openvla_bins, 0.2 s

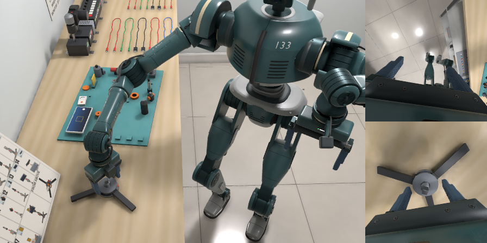R -256 207 1176, 0 70 71, 64 -55 54, 78. L 313 78 838, 0 70 71, -85 -38 37, 110. Base. Camera 1025, 0 -70 -71

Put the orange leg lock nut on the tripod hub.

127 117 119 128 127 127 181 128 128 128 128 128 128 255 128 128 128
